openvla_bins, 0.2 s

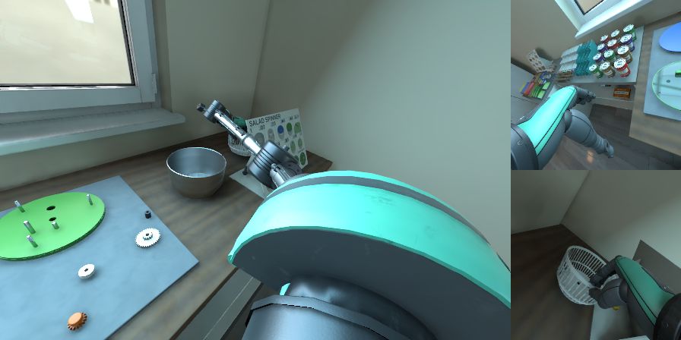R -86 -151 852, 3 64 76, 59 -63 51, 0, tips 15 39 123, 24 51 126, 7 53 125, -10 43 56, -22 42 51. L -495 335 -199, -18 82 54, 98 10 17, 96, tips 15 12 123, 21 -106 124, 4 -106 125, -13 -107 122, -28 -104 102. Base. Head -65 28. Camera 470, 18 -82 -54

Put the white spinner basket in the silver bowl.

128 128 128 128 128 128 0 128 128 128 128 128 128 128 128 128 128 128 128 128 128 128 128 128 128 128 128 128 255 128 128 128 128 128 128 128 128 128 128 128 128 128 128 128 128 128 128 128 128
